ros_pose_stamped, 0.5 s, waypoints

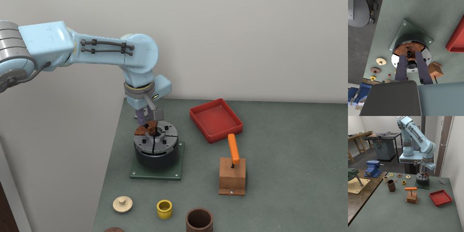R 567 277 122, 0 0 -100, 71 71 0, 19. Camera 784 -719 1058, -10 73 -68, 99 10 -5
pose: {position: {x: 0.5671, y: 0.2773, z: 0.1224}, orientation: {x: -0.384, y: -0.923, z: 0.002, w: 0.001}}
gripper: {position: 0.0190}

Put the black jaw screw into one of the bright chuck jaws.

pose: {position: {x: 0.5679, y: 0.2793, z: 0.1050}, orientation: {x: -0.384, y: -0.924, z: 0.002, w: 0.001}}
